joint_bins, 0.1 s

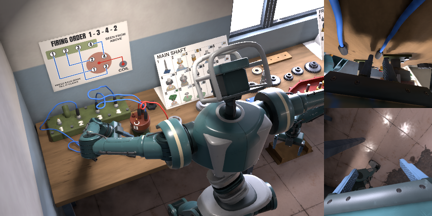R joints 48 101 -115 124 -135 35 -90, 137 -431 695, 0 0 -100, -70 -71 0, 110. L joints 71 60 -104 74 143 -66 59, 432 281 779, -14 -74 -66, 95 -29 11, 26. Torso joints 361. Base. Camera -785 543 2211, 67 -24 -70, -37 -93 -3

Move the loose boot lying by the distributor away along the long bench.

128 128 128 128 128 128 128 255 126 127 128 126 128 129 127 60 128 128 128 128
